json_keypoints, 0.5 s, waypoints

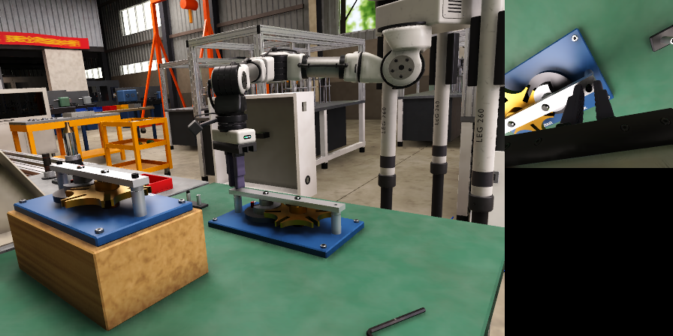R 745 -31 886, 1 0 -100, 12 -99 0, 16. Base. Camera 1079 691 1091, -45 -87 -22, -88 47 -7
{"arm": {"points": [744.4, -31.2, 1006.2, 743.1, -13.2, 886.2, 747.3, -49.3, 886.2]}, "base": [0.0, 0.0, 0.000]}

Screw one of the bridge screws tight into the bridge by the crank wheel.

{"arm": {"points": [744.2, -30.8, 1005.9, 739.8, -22.4, 885.8, 750.5, -39.7, 886.0]}, "base": [-0.2, 0.0, 0.000]}
